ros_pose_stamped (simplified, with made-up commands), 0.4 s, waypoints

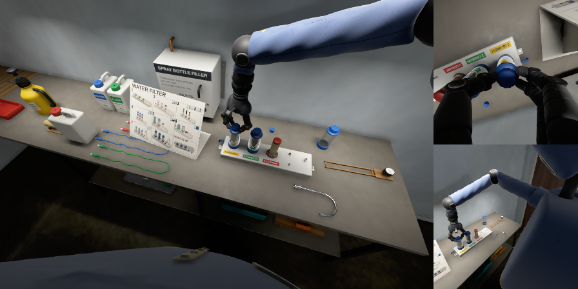R 723 99 180, 1 2 -100, 42 91 2, 33, tips 0 -25 175, 15 30 178, -15 31 178. Base. Camera 131 19 824, 58 17 -80, 28 -96 0
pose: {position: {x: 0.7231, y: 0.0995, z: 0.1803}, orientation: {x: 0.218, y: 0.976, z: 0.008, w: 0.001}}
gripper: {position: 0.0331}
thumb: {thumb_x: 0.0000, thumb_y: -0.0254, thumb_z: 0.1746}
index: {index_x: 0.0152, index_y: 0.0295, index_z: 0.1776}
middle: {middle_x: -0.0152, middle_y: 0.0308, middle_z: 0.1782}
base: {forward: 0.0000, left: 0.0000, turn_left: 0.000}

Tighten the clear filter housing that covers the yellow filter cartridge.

pose: {position: {x: 0.7229, y: 0.0991, z: 0.1812}, orientation: {x: 0.419, y: 0.908, z: -0.002, w: 0.001}}
gripper: {position: 0.0187}
thumb: {thumb_x: 0.0000, thumb_y: -0.0029, thumb_z: 0.1650}
index: {index_x: 0.0152, index_y: 0.0092, index_z: 0.1706}
middle: {middle_x: -0.0152, middle_y: 0.0084, middle_z: 0.1702}
